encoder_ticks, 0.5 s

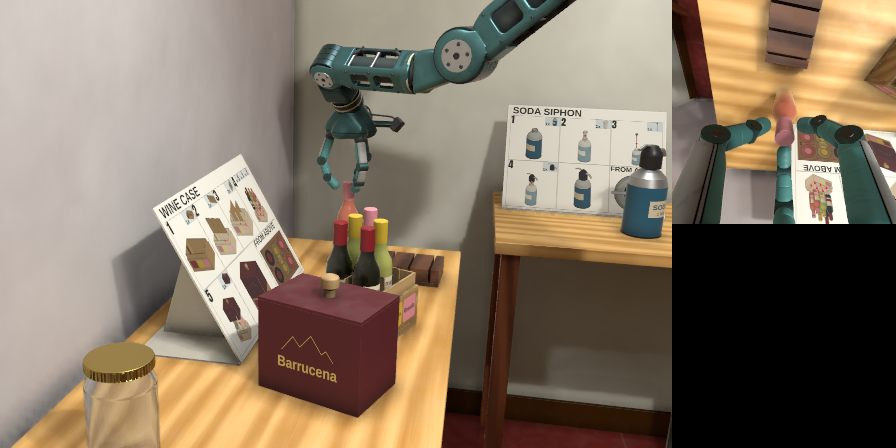R joints 8 42 48 -40 -93 -86, 575 -140 187, 0 0 -100, 21 98 0, 37, tips 0 -27 152, 23 13 152, -23 13 153. Torso joints 812. Base. Camera 28 1242 537, 37 -89 -28, -92 -39 2
2138,2522,2596,1594,994,1064,37,0,-27,152,23,13,152,-23,13,153,812,0,0,2048

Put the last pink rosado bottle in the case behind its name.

2137,2522,2596,1594,993,1066,22,0,-18,150,13,8,149,-13,7,149,812,0,0,2048
